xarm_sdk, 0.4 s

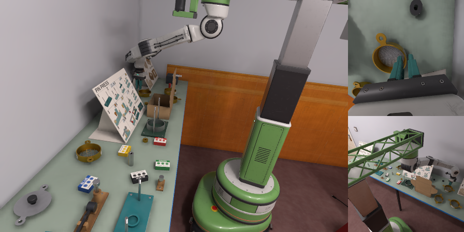R 855 -204 58, 0 0 -100, 99 11 0, 16. Base. Camera 109 1141 586, 27 -85 -44, -93 -35 10
arm.set_servo_cartesian([855.2, -204.0, 58.0, -179.8, 0.0, 96.4])
arm.set_gripper_position(146)
base.move(0.0, 0.0, 0.0)

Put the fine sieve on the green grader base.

arm.set_servo_cartesian([853.3, -208.5, 45.9, -179.8, 0.0, 97.1])
